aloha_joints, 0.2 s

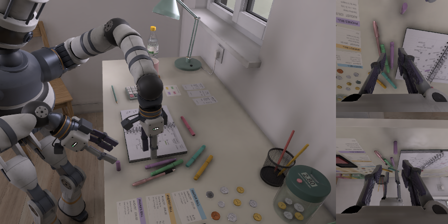R joints 121 35 90 125 60 60 -126, 444 22 101, 49 50 -71, -71 70 0, 50. L joints 149 9 42 67 -42 -72 91, 533 113 86, 1 1 -100, -82 57 0, 30. Torso joints 353. Camera 847 -333 635, -41 70 -59, 85 53 4
[2.603, 0.156, 0.736, 1.172, -0.736, -1.253, 1.591, 0.25, 2.112, 0.610, 1.579, 2.190, 1.052, 1.052, -2.192, 0.42, 0.353]

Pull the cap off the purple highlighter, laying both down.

[2.644, 0.145, 0.749, 1.113, -0.702, -1.341, 1.560, 0.42, 2.186, 0.680, 1.613, 2.199, 1.187, 1.053, -2.269, 0.42, 0.353]
